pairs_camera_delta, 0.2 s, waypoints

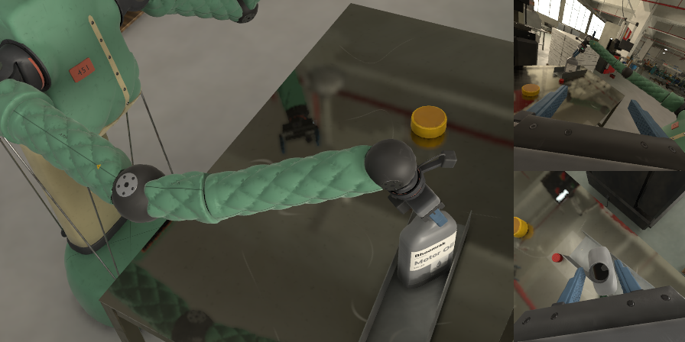R 339 74 1329, 52 41 75, 43 63 -65, 54. L 58 -590 1767, 3 82 -58, -100 -1 -6, 110. Camera 2141, -12 -67 -73

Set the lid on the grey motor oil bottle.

R: position x=+0 y=+0 z=+0 rotation rx=+0.1 ry=+0.0 rz=+0.0 | L: position x=+0 y=+0 z=+0 rotation rx=+0.0 ry=+0.1 rz=-0.1
